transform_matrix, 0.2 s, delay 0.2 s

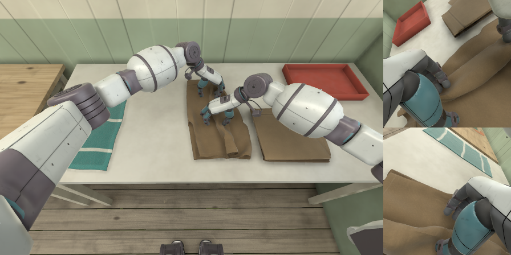R 579 -112 41, 0 3 -100, 10 99 3, 55, tips 21 21 153, 30 95 154, 6 96 154. L 750 -90 37, 0 5 -100, -4 100 5, 54, tips 21 -21 153, 30 -95 155, 6 -96 155. Base. Head 0 58. Camera 131 0 707, 53 0 -85, 0 -100 0
right matrix: -0.995 0.104 0.004 0.579 0.104 0.994 0.028 -0.112 -0.001 0.028 -1.000 0.041; gripper: 0.055; thumb: 0.021 0.021 0.153; index: 0.030 0.095 0.154; middle: 0.006 0.096 0.154
left matrix: -0.999 -0.042 -0.003 0.750 -0.042 0.998 0.045 -0.090 0.001 0.045 -0.999 0.037; gripper: 0.054; thumb: 0.021 -0.021 0.153; index: 0.030 -0.095 0.155; middle: 0.006 -0.096 0.155
base: 0.000 0.000 0.000
head: -0.001 1.011

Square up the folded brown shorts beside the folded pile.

right matrix: -0.994 0.105 0.005 0.579 0.105 0.994 0.027 -0.112 -0.002 0.027 -1.000 0.036; thumb: 0.022 0.021 0.154; middle: 0.006 0.095 0.154
left matrix: -0.999 -0.042 -0.001 0.750 -0.042 0.998 0.045 -0.090 -0.001 0.045 -0.999 0.034
head: -0.001 1.009
